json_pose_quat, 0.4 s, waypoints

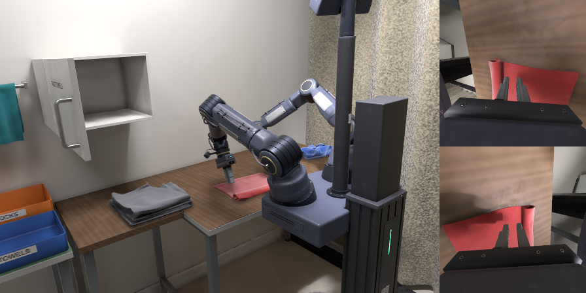R 463 -130 61, -43 3 -90, -90 9 43, 16. L 485 107 62, -43 4 -90, 90 -8 -43, 16. Base. Camera -707 957 665, 80 -53 -28, -57 -82 -6
{"right": {"position": [0.463, -0.130, 0.061], "rotation": [0.153, 0.656, -0.721, -0.161], "gripper": 0.016}, "left": {"position": [0.485, 0.107, 0.062], "rotation": [0.163, -0.719, -0.659, 0.150], "gripper": 0.016}, "base": [0.000, 0.000, 0.000]}

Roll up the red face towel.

{"right": {"position": [0.422, -0.130, 0.062], "rotation": [0.000, 0.673, -0.739, 0.002], "gripper": 0.028}, "left": {"position": [0.443, 0.106, 0.063], "rotation": [0.000, -0.738, -0.674, -0.001], "gripper": 0.029}}
